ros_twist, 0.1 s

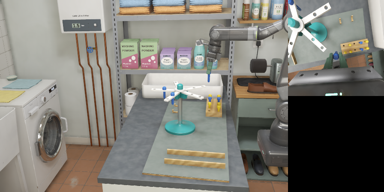R 453 -157 306, 18 -4 -98, -19 -98 1, 19. Base. Camera 544 1570 819, 15 -92 -36, -99 -14 -4

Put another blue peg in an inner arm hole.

twist: {linear: {x: 0.108, y: 0.217, z: 0.071}, angular: {x: -0.04, y: 0.00, z: 0.50}}
gripper: {position: 0.000}
cmd_vel: {linear: {x: 0.000, y: 0.000}, angular: {z: 0.00}}
